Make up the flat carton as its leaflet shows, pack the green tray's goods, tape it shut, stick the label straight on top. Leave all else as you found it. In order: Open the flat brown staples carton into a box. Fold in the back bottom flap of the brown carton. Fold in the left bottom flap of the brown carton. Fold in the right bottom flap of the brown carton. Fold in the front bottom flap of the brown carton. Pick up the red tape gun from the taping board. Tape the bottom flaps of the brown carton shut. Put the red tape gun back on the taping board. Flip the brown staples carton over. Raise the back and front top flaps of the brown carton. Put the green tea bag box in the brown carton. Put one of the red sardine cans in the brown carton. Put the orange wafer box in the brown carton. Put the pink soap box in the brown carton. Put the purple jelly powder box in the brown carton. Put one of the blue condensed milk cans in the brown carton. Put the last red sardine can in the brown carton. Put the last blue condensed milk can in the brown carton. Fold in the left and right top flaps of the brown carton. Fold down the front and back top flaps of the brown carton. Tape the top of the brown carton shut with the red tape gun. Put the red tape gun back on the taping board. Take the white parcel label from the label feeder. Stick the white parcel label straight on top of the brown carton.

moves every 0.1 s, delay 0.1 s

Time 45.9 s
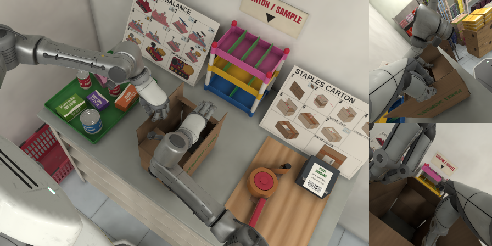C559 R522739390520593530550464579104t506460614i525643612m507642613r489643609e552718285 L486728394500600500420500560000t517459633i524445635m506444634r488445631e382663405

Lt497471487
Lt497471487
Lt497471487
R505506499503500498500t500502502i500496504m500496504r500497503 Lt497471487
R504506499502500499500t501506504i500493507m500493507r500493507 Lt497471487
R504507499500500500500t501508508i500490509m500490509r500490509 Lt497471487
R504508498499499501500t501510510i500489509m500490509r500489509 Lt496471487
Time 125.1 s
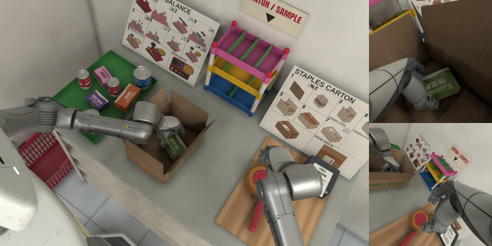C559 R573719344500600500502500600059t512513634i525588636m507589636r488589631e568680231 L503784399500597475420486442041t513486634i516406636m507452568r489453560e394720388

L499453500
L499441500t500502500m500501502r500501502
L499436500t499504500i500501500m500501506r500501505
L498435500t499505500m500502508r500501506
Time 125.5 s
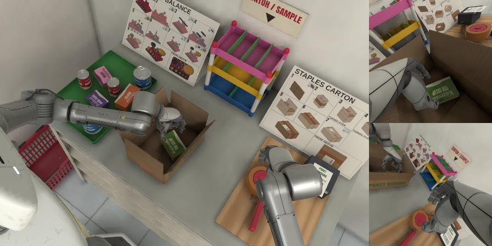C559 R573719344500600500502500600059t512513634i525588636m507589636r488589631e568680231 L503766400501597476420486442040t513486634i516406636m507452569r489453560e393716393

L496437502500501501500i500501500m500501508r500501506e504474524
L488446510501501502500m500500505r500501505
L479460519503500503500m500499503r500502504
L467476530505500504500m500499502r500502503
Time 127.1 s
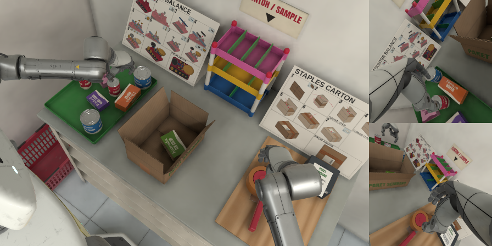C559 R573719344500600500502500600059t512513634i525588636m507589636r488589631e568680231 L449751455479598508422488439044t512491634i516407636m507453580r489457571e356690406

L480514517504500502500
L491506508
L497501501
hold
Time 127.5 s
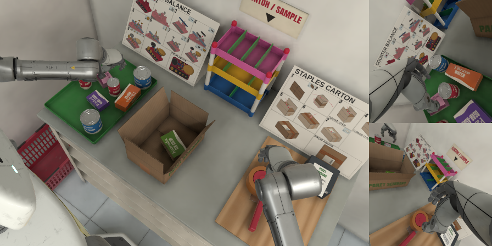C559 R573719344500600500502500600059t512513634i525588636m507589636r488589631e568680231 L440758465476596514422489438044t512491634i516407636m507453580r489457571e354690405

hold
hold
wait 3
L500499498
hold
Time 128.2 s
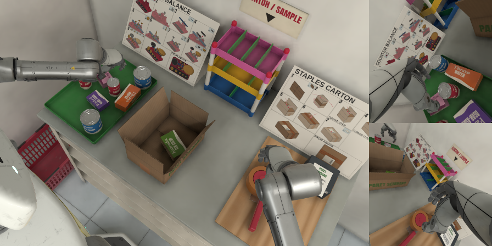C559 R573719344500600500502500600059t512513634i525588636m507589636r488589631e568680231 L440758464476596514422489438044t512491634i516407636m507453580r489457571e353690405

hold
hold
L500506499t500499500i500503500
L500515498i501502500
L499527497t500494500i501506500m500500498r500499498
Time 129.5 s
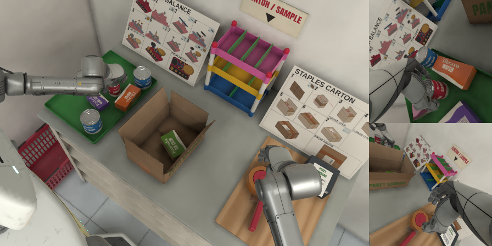C559 R573719344500600500502500600059t512513634i525588636m507589636r488589631e568680231 L440778463476596514422489438040t512488634i517410636m507453580r489457571e358701400

hold
Lt500499500i499503500
Lt501497500i500505500
hold
Li500505500
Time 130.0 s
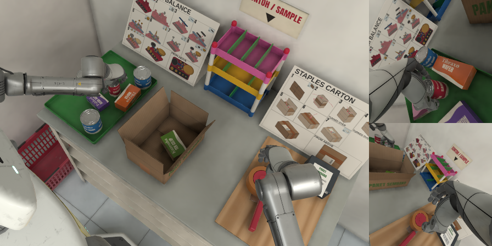C559 R573719344500600500502500600059t512513634i525588636m507589636r488589631e568680231 L440778463476596514422489438037t512487634i516414636m507453580r489457571e358701400

Lt501498500i500505500
Li500505500
Lt500498500i500502500
Lt501497500i500500499
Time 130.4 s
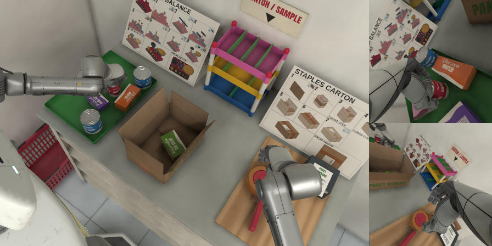C559 R573719344500600500502500600059t512513634i525588636m507589636r488589631e568680231 L440778463476596514422489438032t513484634i516418635m507453580r489457571e358701400

Lt501496500
Lt500499500i500502500
Lt500493499i501510499m500500499r500500498
Lt501485498i502519497m500500496r500500497
Lt501479496i502522495r500500497
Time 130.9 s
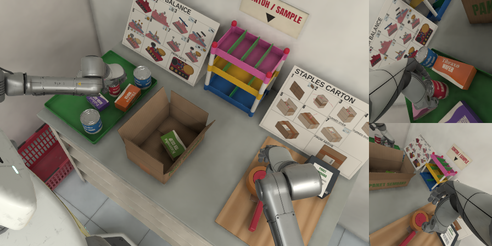C559 R573719344500600500502500600059t512513634i525588636m507589636r488589631e568680231 L440778463476596514422489438030t513482634i517420635m507453579r489457570e358701400

Lt501479496m500500497r500500497
L500496499t502477496i502521495m500500497r500500497
L500491499t502477496m500500497r500500497
L500477500t502478496m500500497r500499497
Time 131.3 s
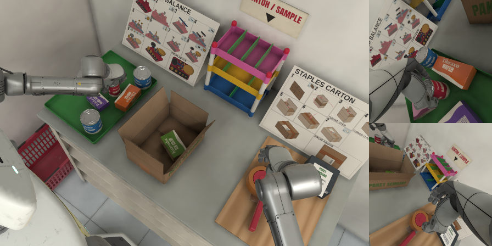C559 R573719344500600500502500600059t512513634i525588636m507589636r488589631e568680231 L440778463476596514422489438028t513482634i516421635m507453575r489457566e358700400

L499459499t502478496m500500497r500499497
L501444497t502478496m500500497r500499497
L503437495t501478496m500500497r500499497
L510437491t501478496m500499497
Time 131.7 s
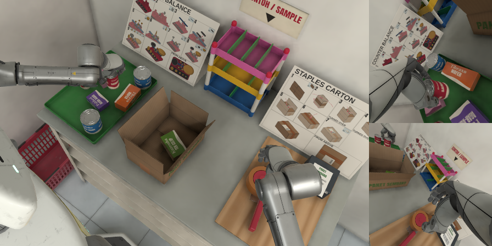C559 R573719344500600500502500600059t512513634i525588636m507589636r488589631e568680231 L440760463476596514422490438028t513482634i516421635m507453571r489455562e354693403

L517441485t501478496r500499498
L524446478t501478496m500499498r500499499e511481515
L531450472t501478496e519485516
L536456467t501478496r500499500
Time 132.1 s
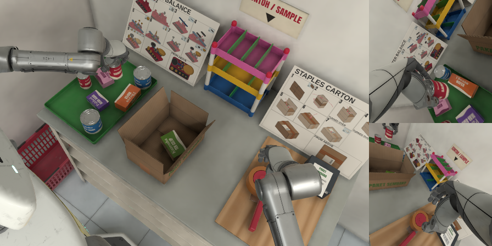C559 R573719344500600500502500600059t512513634i525588636m507589636r488589631e568680231 L448736456476596514422490438029t513482634i516421635m507452568r489454560e354683408

L539465464t501478496
L542475461t501478496
L545485459t501478496
L546495457t501478496i503522495
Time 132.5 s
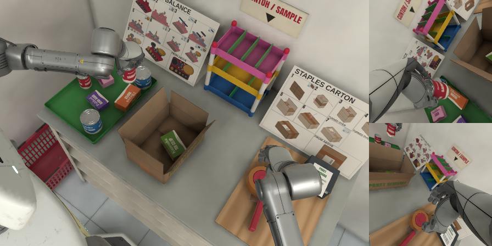C559 R573719344500600500502500600059t512513634i525588636m507589636r488589631e568680231 L467723438476596514422490438029t513482634i516421635m507452567r489453560e371685414

L548501456500499500500t501478496
L548505457t501478496
L545506458t501478495e554514495
L537505465t501478495
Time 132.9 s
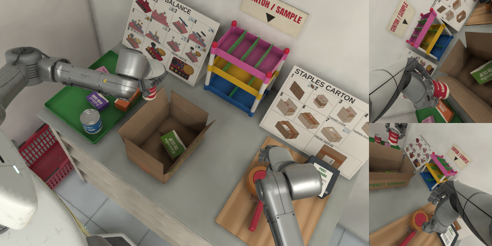C559 R573719344500600500502500600059t512513634i525588636m507589636r488589631e568680231 L484725422476596514423489437029t513482634i517421635m507452567r489453560e388691413

L525502476t501478495
L513500486t501478496
Lt501478496
Lt501478496
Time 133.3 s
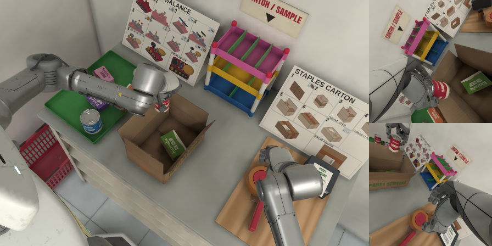C559 R573719344500600500502500600059t512513634i525588636m507589636r488589631e568680231 L494726412476596514423489437029t513481634i517421636m507452567r489453560e402695410

L498499500t501478496
Lt501478496
Lt502478496
Lt502478496
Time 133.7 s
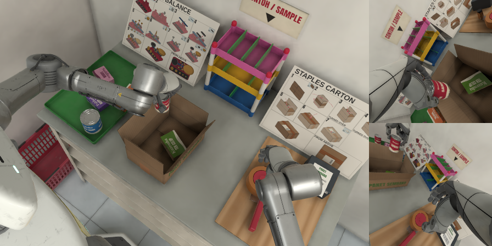C559 R573719344500600500502500600059t512513634i525588636m507589636r488589631e568680231 L494726412476596514423489437029t513482634i517421636m507452567r489453560e402695410

L498499500t502478496
Lt502478496
Lt502478496
L498498500t502478496
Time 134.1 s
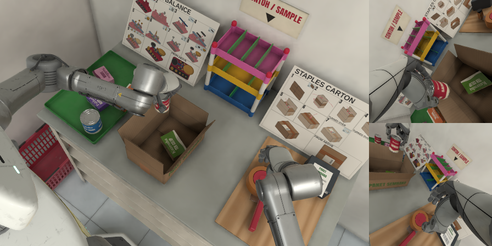C559 R573719344500600500502500600059t512513634i525588636m507589636r488589631e568680231 L494726412476596514423489437029t513482634i517421636m507452567r489453560e402695410

Lt502478496
L498500500t502478496
L498510500t502478496
L498522502t502478496
L498539504t502478496
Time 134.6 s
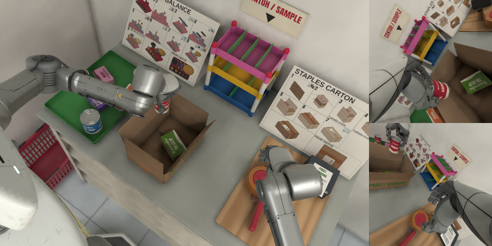C559 R573719344500600500502500600059t512513634i525588636m507589636r488589631e568680231 L494730413476596514423489437029t513482634i517421636m507452567r489453560e401695409

L497553505t502478496e492518489
L496560505t502478496e492520487
L497559504t502478496e495520485
L498555502t502478496e498519485
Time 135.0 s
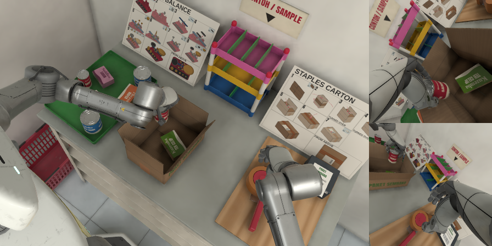C559 R573719344500600500502500600059t512513634i525588636m507589636r488589631e568680231 L493752415475596514423489437029t513481634i517421636m507452567r489453560e398703405

L498550500t502478496e500517485
L498542499t502478496e502514487
L499533499t502478496
L498522499t502478496
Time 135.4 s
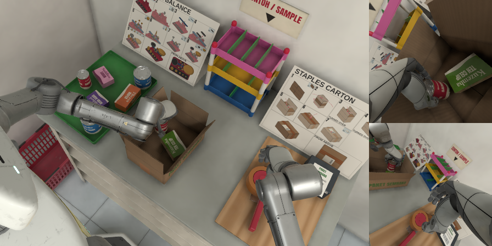C559 R573719344500600500502500600059t512513634i525588636m507589636r488589631e568680231 L493773415475596513423489437029t513481634i517421636m507452567r489453560e397710399

L499510499t502478496
L499503500t502478496
Lt503478496
Lt503478496
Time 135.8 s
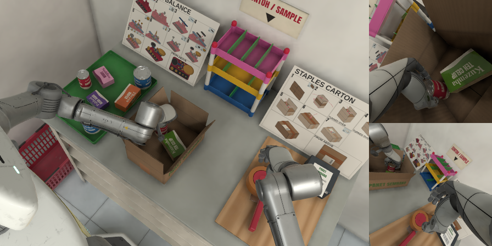C559 R573719344500600500502500600059t512513634i525588636m507589636r488589631e568680231 L493777415476596514423489437029t513481634i517421636m507452567r489453560e397712397

hold
Lt502483497i501517496
L498500499t501494499i500506499
Lt500501500i500499500
L499499500
L499497500
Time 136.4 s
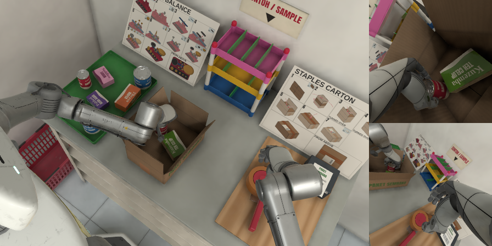C559 R573719344500600500502500600059t512513634i525588636m507589636r488589631e568680231 L493778415476596514423490437031t513483634i517420636m507452567r489453560e397712396

L499492500t500501500i500499500
L499484500t499502500i500497500
L499467500t499504500i500494500m500501504r500501503
L499452499i500495500m500501506r500503506e500483516
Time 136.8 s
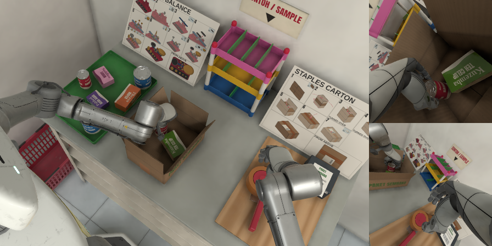C559 R573719344500600500502500600059t512513634i525588636m507589636r488589631e568680231 L493774415476596514423490437034t513485634i517418636m507452567r489453560e397712397

L499440499t500501500m500500507r500503507e502478520
L498435500t500498500i499500500m500500507r500502507e503475520
L494438505499504500500i499500500m500500506
L488448510498509500500m500501504r500500503
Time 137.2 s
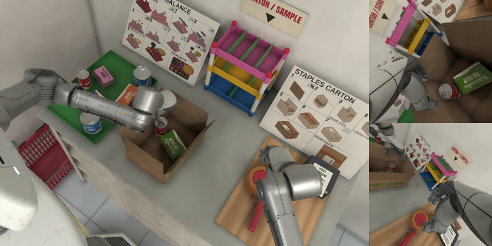C559 R573719344500600500502500600059t512513634i525588636m507589636r488589631e568680231 L493751415476596514423490437038t512487634i517413636m507452575r489457568e397703405

L478464518496516499500m500500502
L469480527494522497500m500500501
L462492533492527497500m500500501
L459499536492530496500
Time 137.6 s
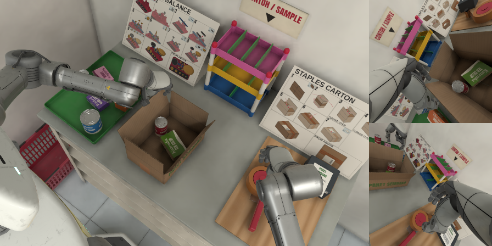C559 R573719344500600500502500600059t512513634i525588636m507589636r488589631e568680231 L484735424482597514408489461036t513485634i516413636m507453580r489457571e378688413

L460507536492530495500
L462515535493529495500
L465526533494527496500
L468535531494525496500
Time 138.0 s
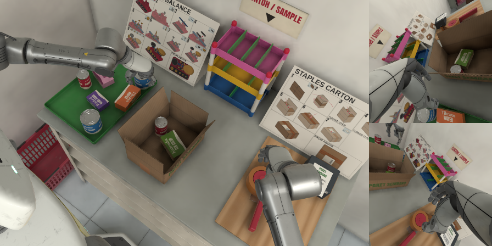C559 R572719344500600500502500600059t512513634i525588636m507589636r488589631e568680231 L470739438491599509400491500036t513485634i516413636m507453580r489457571e364677415

L470544529494523496500
L473547525495520497500
L479539517496516498500
L487526510498511499500
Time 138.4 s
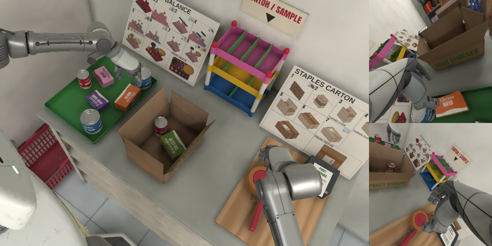C559 R573719344500600500502500600059t512513634i525588636m507589636r488589631e568680231 L458757451498600502406498534036t513485634i516413636m507453580r489457571e367678415

L493512504500506499500
L498503500500502500500
hold
hold
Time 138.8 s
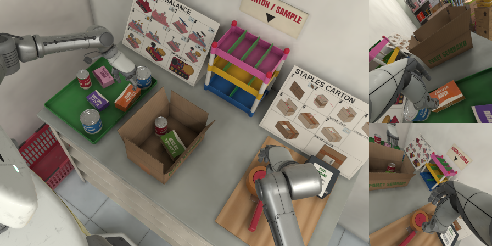C559 R573719344500600500502500600059t512513634i525588636m507589636r488589631e568680231 L455764454500600500410500544036t513485634i516413636m507453580r489457571e371683415

hold
hold
hold
hold
L500498498
